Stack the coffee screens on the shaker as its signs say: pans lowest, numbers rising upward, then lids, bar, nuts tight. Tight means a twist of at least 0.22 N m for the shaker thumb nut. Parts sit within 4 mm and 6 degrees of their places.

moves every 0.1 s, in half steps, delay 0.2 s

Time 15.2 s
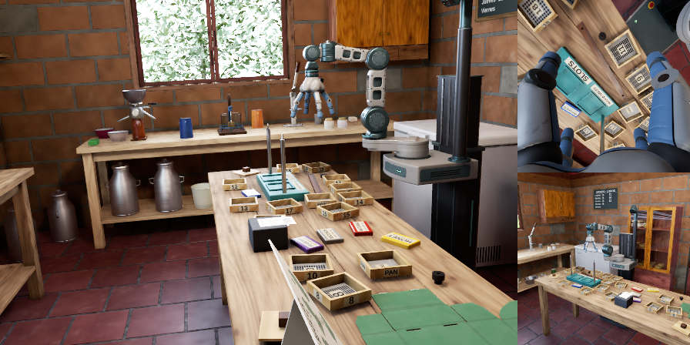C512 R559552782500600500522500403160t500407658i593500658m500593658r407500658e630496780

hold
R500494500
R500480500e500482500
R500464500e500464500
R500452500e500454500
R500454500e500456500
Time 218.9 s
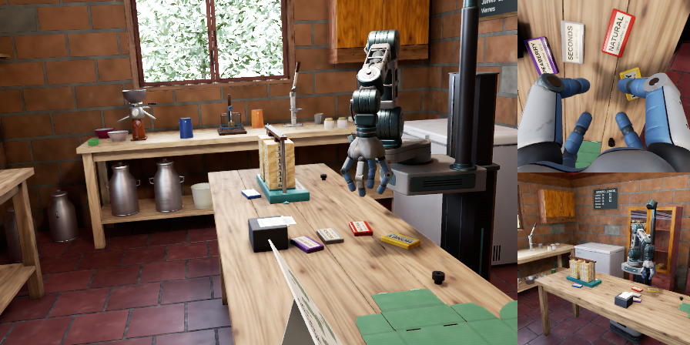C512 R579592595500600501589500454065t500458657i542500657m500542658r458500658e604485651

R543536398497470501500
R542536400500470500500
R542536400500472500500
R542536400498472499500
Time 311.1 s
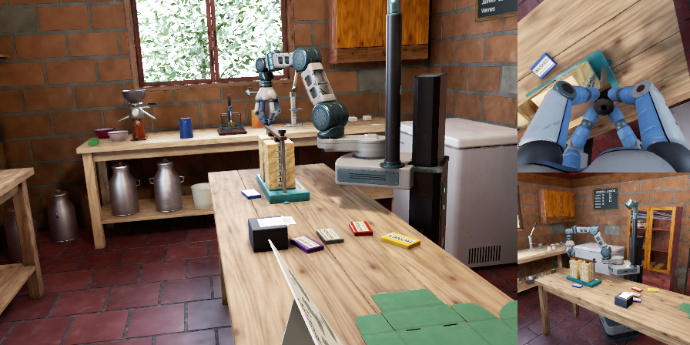C512 R508562813500600500595500530025t500478657i522500656m500522657r478500657e551493755

R500496500500612500500
R500496500500604500500
R500496500500568500500
R500496500502528501500
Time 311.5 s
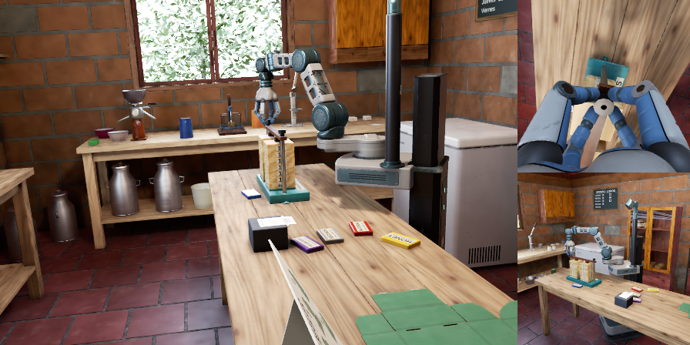C512 R508562813500600500587500451025t500478657i522500656m500522657r478500657e550494754

hold
Rt500504498i494500497m500492496r507500497
hold
hold
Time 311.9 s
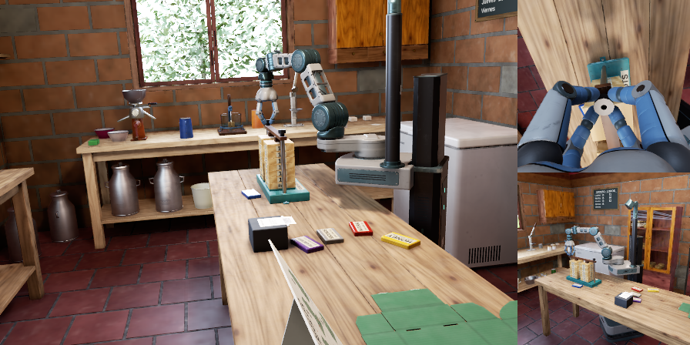C512 R508562813500600500568500427025t500478657i522500656m500522657r478500657e550494754

R500498500500498500500t500504499i495500498m500493497r506500498
R500498500500494500500t500501499i498500499m500498499r502500499
R500496500500484500500t500499500i501500500m500501500r499500500e496506499
R500498500500472500500t500497500i503500500m500503500r497500500
R500498500500440500500t500495500i505500500m500505500r495500500
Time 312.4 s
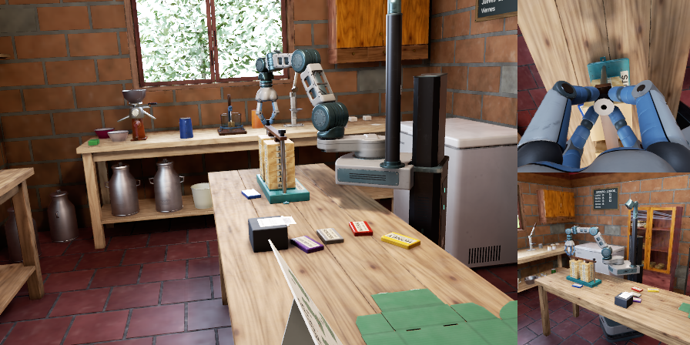C512 R508562813500600500571500429027t500477657i523500656m500523657r477500657e550494754

R502498501500408500500t500492500i509500500m500508500r492500500
R502500501500390500500i506500500m500506500
R501502498500386500500
R500500500500386500500i501500500
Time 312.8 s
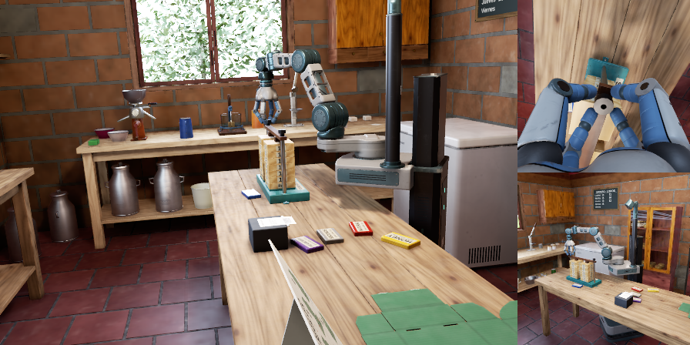C512 R508561813500600500596500472040t500471657i530500657m500529657r471500657e550494754

R500500500500386500500i501500501
R500500500500388500500
R500500500500388500500
R500500500500388500500
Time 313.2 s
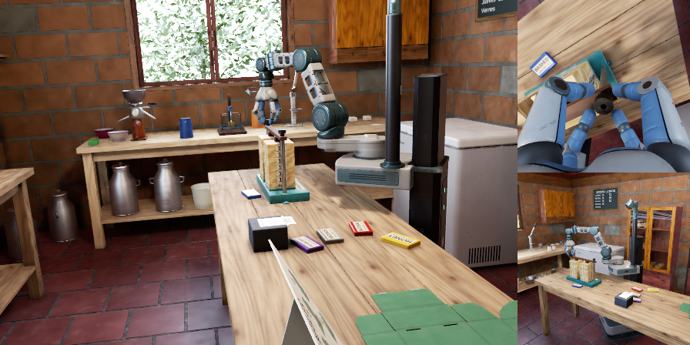C512 R508561813500600500586500551044t500468657i532500657m500531657r468500657e551493755

R500500500500386500500
R500500500500386500500
R500500500500388500500
R500500500500388500500
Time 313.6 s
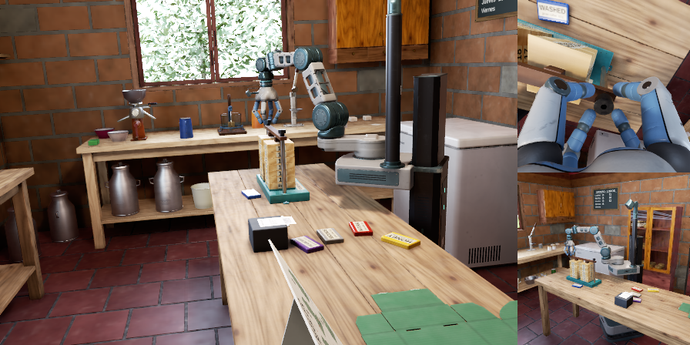C512 R508561813500600500522500597044t500468657i533500658m500531657r468500657e552492756

R500500500500386500500
R500500500500386500500
R500500500500388500500e502498501
R500500500500388500500
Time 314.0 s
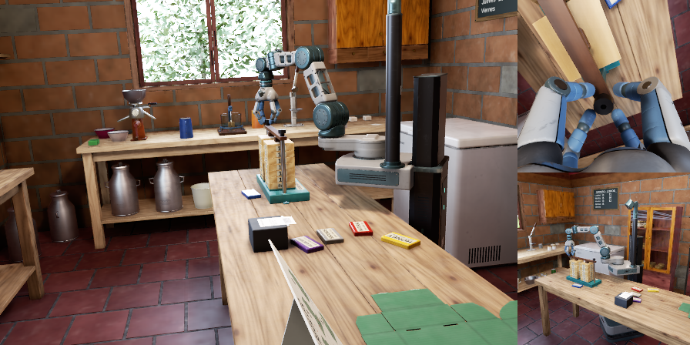C512 R508561813500600500444500583044t500468657i533500658m500531657r468500657e554491757

R500498500502388501500
R502500501500386500500
R502500501500386500500
R500500500501388498500
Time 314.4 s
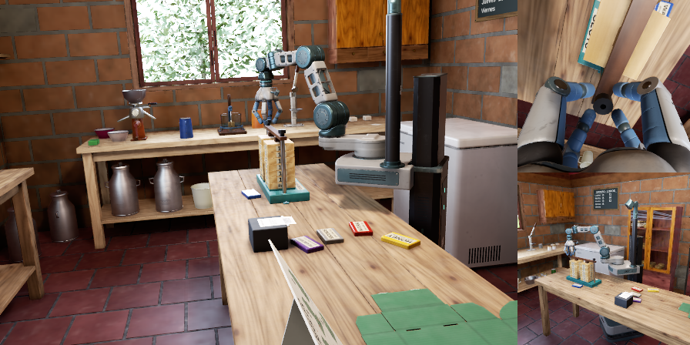C512 R508561813499600500402499517044t500468657i533500658m500531657r468500657e555491758

R500500500502388501500
R500500500500386500500
R500498500500386500500
R498500499500388500500
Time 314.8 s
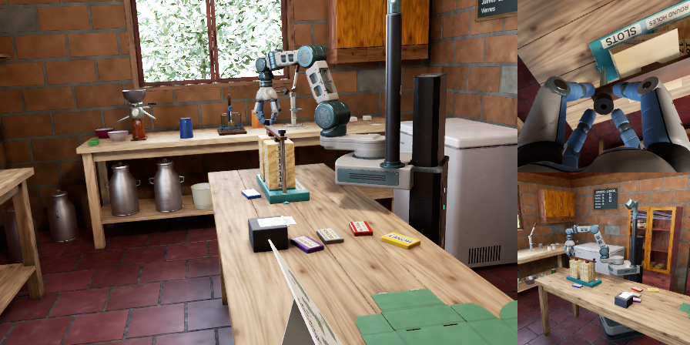C512 R508561813500600500420500440044t500468657i533500658m500531657r468500657e557490760

R500500500500388500500
R502500501500388500500
R500500500500388500500
R500500500500386500500
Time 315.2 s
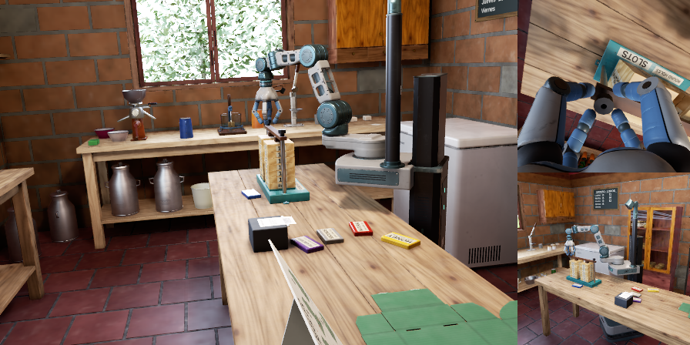C512 R508561813500600500488500401044t500468657i533500658m500531657r468500657e559489762

R500500500500394500500
R500500500499432502500
hold
R500498500500496500500
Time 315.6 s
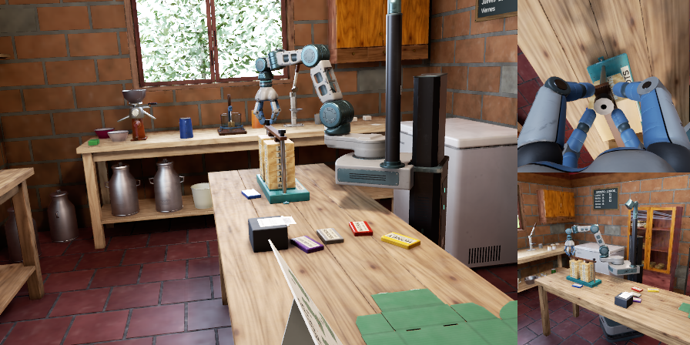C512 R508561813500600500560500420044t500468657i533500658m500531657r468500657e561489765

hold
R500500500
hold
Rt500509501i495500500m500491501r509500501
R500502500500504500500
R500502500500510500500t500504500i495500500m500496500r505500500
